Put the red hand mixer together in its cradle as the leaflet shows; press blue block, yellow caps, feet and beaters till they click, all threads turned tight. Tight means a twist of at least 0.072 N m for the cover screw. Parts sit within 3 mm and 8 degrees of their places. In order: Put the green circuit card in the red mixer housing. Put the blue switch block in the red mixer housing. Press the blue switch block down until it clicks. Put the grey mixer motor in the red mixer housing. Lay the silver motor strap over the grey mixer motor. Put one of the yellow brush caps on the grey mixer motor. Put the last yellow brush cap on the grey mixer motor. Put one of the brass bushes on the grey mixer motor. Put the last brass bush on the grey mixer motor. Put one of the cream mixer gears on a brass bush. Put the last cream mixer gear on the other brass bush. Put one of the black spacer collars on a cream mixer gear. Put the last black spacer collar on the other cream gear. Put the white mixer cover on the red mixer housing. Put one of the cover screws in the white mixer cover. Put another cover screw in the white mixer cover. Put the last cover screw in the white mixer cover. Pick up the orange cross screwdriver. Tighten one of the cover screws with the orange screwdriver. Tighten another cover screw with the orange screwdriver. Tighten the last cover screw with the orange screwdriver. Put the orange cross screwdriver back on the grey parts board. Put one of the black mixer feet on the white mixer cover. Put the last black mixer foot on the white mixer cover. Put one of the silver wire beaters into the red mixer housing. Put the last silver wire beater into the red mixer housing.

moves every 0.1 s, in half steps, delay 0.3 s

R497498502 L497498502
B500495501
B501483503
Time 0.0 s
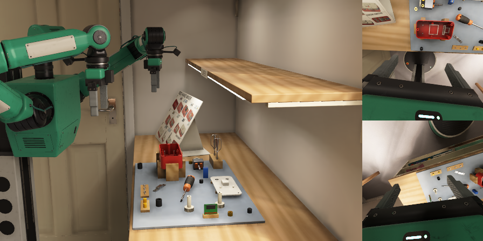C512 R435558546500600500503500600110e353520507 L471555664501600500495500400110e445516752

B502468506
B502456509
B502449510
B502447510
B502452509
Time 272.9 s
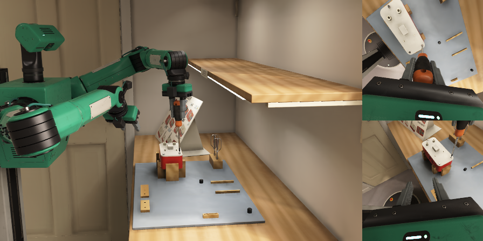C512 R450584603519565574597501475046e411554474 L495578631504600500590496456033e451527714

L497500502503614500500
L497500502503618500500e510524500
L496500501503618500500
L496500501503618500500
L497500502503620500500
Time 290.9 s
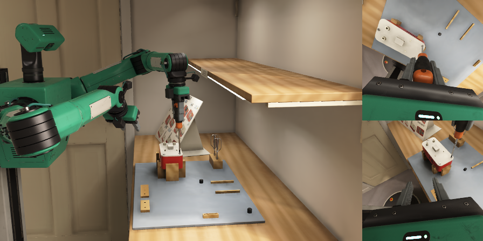C512 R450584603519565574597501475046e411553474 L495580631504600500524499403033e453532715

L497498502502568499500
L497498502500526500500
hold
hold
L498492501500490500500e498490497
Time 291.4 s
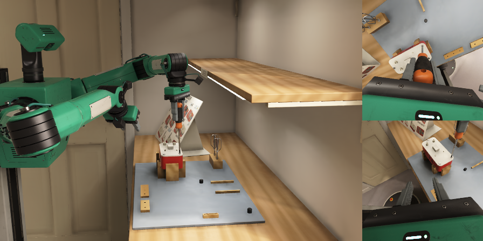C512 R451584603519565574597501475046e411553474 L494580631504600500442502418033e454537715

L496486501499474498500
L496488501499440498500
L498494501497406500500
L498498501496390501500e494482495
L500500503494388499500
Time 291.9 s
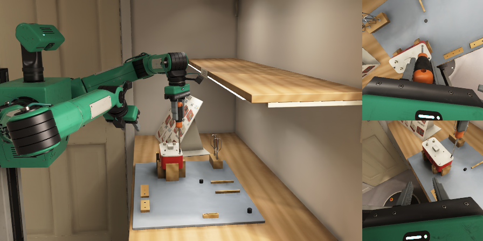C512 R451584603519565574597501475046e411553474 L494578631504600500454502411033e453534715

L500496503496388498500
L498496501497388500500e493476493
L498498501496388501500
L500498503497396500500
L500502503497434500500
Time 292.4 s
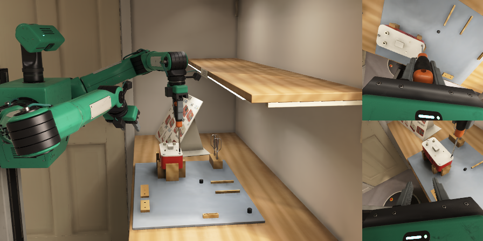C512 R451584603519565574597500475046e411554474 L495578631504600500552498415033e451529714

L497508502499484498500
L497508502502546499500
L497502502503594500500e508520501
L498500501503616500500
L498500501503618500500
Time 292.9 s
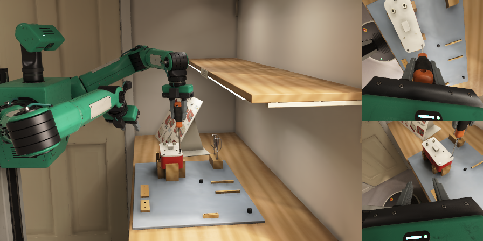C512 R450584603519565574597501475046e411554474 L495580631504600500589497454033e451527714

L498500501503620500500
L497500502503620500500e508524501
L497500502502618499500
L497500502502610499500
L498500501500568500500
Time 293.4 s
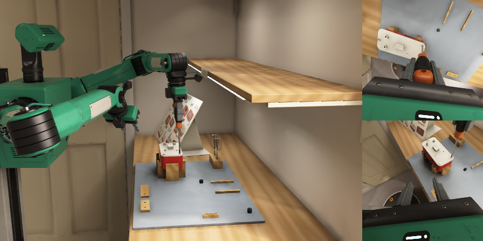C512 R450584603519565574597501475046e411554474 L495580631503600501502501400033e453534714

L498500501500526500500
hold
hold
L498492501497488500500
L498486504497474500500e496486501
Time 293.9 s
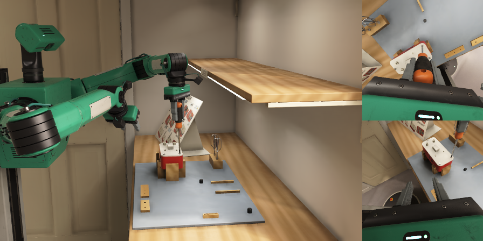C512 R451584603519565574597500475046e411554474 L494580631504600501441503419033e454537715

L498488504497440500500e495480496
L497492502497406500500e495480493
L498498501497390500500e495482493
L498498501497388500500
L498498501496388501500
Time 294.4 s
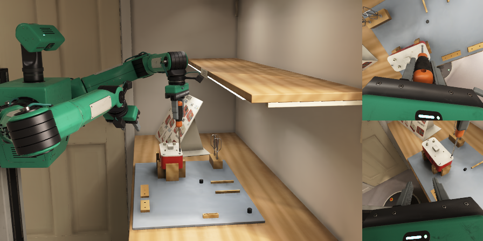C512 R451584603519565574597501475046e411554474 L494578631504600500471501404033e453533715

L500496503494388499500e492480496
L500496503496386498500
L497498502497396500500
L497504502497434500500
L500508503499484498500
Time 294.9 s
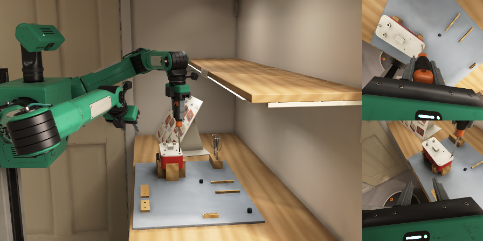C512 R451584603519565574597501475046e411554474 L495578631504600500576497435033e451527714

L498506501502546499500e506510498
L497502502503594500500
L497500502503614500500
L497500502503618500500e511528502
L497498502503620500500
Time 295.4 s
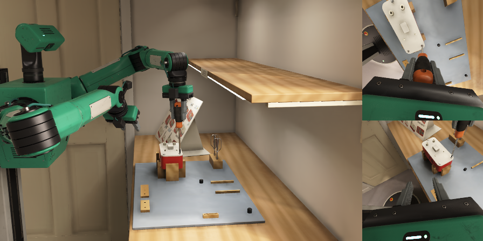C512 R451584603519565574597501475046e411553474 L495579631504600500579497438033e451528714

L497498502503620500500
L497498502503618500500e509522499
L497498502503608500500
L497498502502570499500
hold
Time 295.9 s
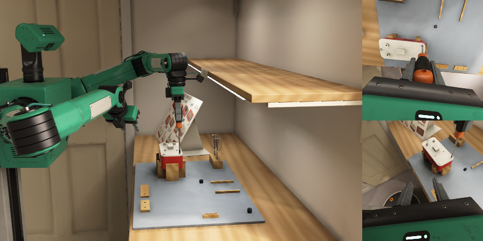C512 R451584603519565574597501475046e411554474 L495580631503600500480501402033e454535715

hold
hold
L498492501500490500500
L498486501499474498500
L496488501497440500500
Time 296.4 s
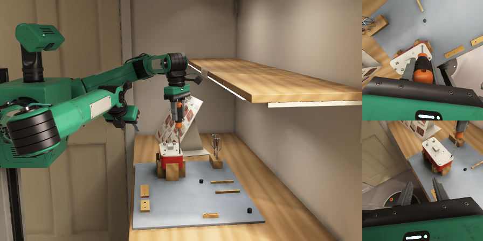C512 R450584603519565574597500475046e411554474 L494580631504600500442502418033e454536715

L496494501497406500500e494480495
L498498501497390500500
L501498502497388500500
L500498503494388499500e494478495
L498498501494388499500
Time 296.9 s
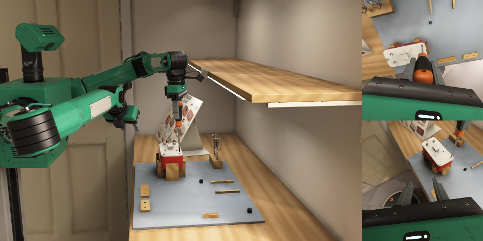C512 R450584603519565574597501475046e411554474 L494578631504600501492501400033e453532714

L497496502494386499500
L500498503497396500500
L500502503497434500500
L497508502500484500500e500498497
L497508502502546499500e504510499
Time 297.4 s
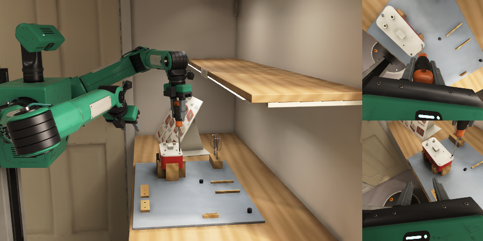C512 R450584603519565574597500475046e411554474 L495578631504600500582497443033e451526714

L497502502503594500500e510522500
L497500502503614500500
L498500501503618500500
L497500502503618500500e510526500
L498498501503618500500
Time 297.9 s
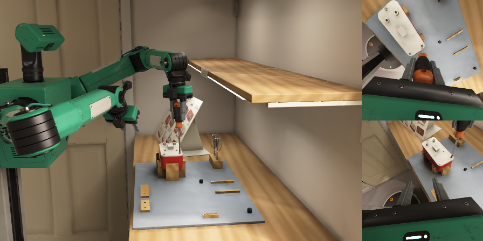C512 R450584603519565574597500475046e411553474 L495580631504600500554498416033e452529714

L497498502503618500500
L497498502502610499500e507518500
L497498502502570499500
L498498501500526500500
hold
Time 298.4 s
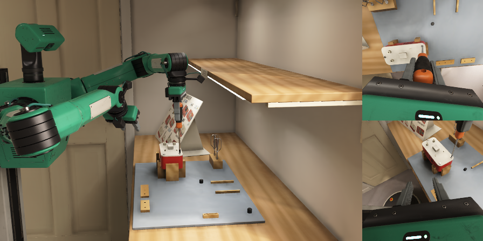C512 R451584603519565574597501475046e411554474 L495580631503600500460502408033e454535715

hold
L497492502499490498500
L497486502499474498500
L497488502497440500500
L498494501497406500500
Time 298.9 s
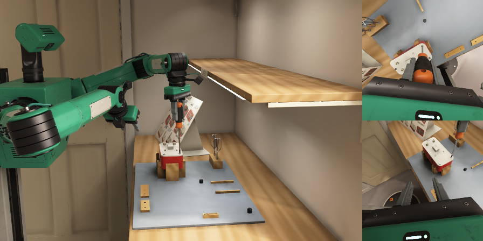C512 R451584603519565574597501475046e411554474 L495579631503600500442502418033e454535715

L498498501497390500500e494480495
L498498501494388499500
L498496501494386499500
L500498503497386500500e493478493
L500498503497388500500
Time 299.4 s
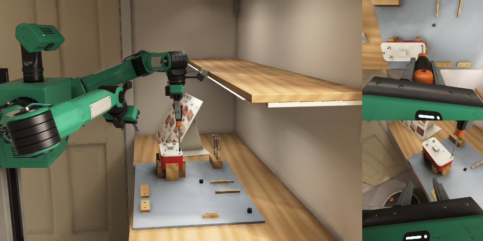C512 R451584603519565574597501475046e411554474 L495578631504600500512500401033e452531714

L498498501497396500500
L497502502497434500500
L497508502499484498500
L497506502502546499500e506512501
L498502501503594500500
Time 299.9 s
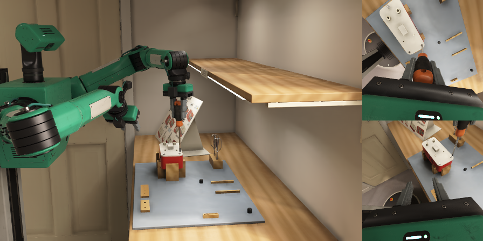C512 R450584603519565574597501475046e411554474 L495578631503600500590497456033e450526713

L498500501503614500500
L497500502503616500500e510524500
L497500502503618500500
L497498502503620500500
L497498502503618500500e510526500
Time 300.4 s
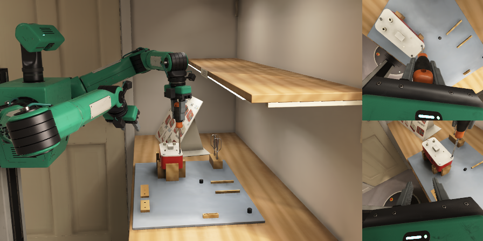C512 R450584603519565574597501475046e411554474 L495579631504600500546499411033e452531714

L497498502503610500500
L497500502502568499500
L498500501500526500500
hold
hold
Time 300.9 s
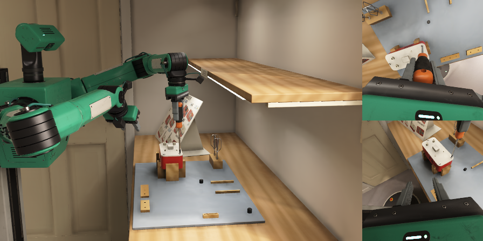C512 R451584603519565574597500475046e411553474 L495579631504600500446502416033e454536715

L497492502499490498500
L497486502499474498500
L497488502497438500500e495482496
L498494501496406501500e494478495
L498496501497390500500
